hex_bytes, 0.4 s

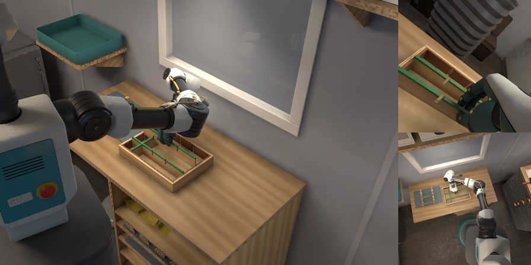R -79 1043 1268, -3 100 -3, -69 -5 -72, 1, tips 14 40 125, 23 56 125, 6 56 126, -10 43 56, -22 42 51. Base. Camera 1974, 2 62 79, 100 -3 0

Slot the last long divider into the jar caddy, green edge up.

8067FC9017E67FA7F2FFF800800800800800800800800800800800800800800800800800800
